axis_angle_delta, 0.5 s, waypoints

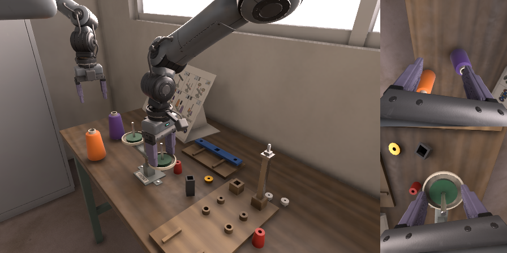R 289 -71 126, 0 0 -100, -96 -30 0, 64. L 243 360 184, -1 0 -100, 99 -13 0, 76. Base. Camera -9 -592 528, 54 70 -46, 80 -61 1

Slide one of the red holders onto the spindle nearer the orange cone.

right position: 0.8 0.4 6.6; rotation: 0.01 -0.03 -1.00 4.5; gripper: 4.2
left position: 0.0 0.0 0.0
base: 0.0 0.0 0.0
